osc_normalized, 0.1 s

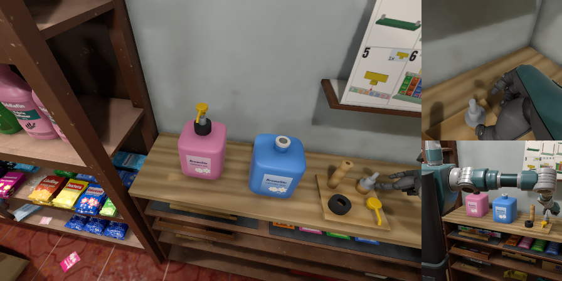R 499 -545 112, 50 28 -82, 49 -87 0, 35, tips 15 12 124, 15 81 125, 6 43 74, -10 40 66, -22 39 59. Base. Camera 133 -5 651, 71 1 -71, 1 -100 0

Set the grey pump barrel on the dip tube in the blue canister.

[0.025, 0.013, -0.043, 0.000, 0.000, 0.000, 0.43, 0.000, 0.000, 0.000, 0.000, 0.000, 0.000, 0.000, 0.000, 0.000, 0.000, 0.000, 0.000, 0.000, 0.000, 0.000, 0.000, 0.000, 0.000]
